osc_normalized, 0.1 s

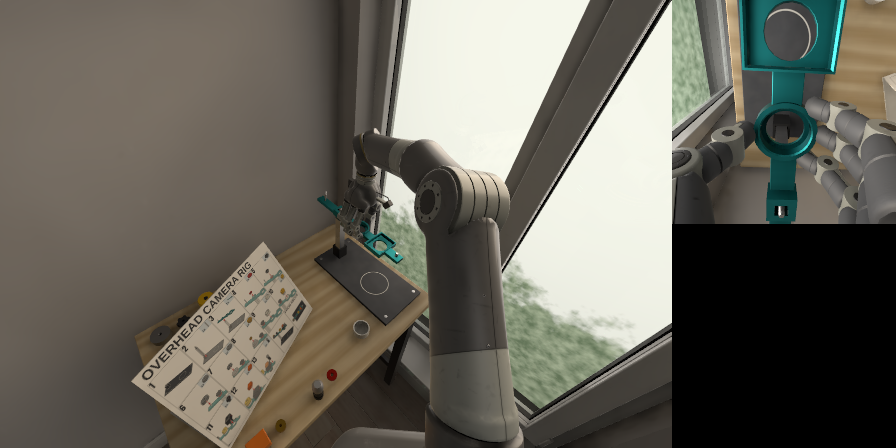R 724 127 232, 1 4 -100, -71 71 2, 59, tips 0 -40 175, 30 29 178, 0 42 178, -30 25 177. Base. Camera 24 162 831, 76 5 -65, 7 -100 0

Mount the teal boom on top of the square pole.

[-0.002, 0.000, -0.011, 0.000, 0.000, 0.000, 0.42, 0.000, 0.000, 0.000, 0.000, 0.000, 0.000, 0.000, 0.000, 0.000, 0.000, 0.000, 0.000, 0.000, 0.000, 0.000]
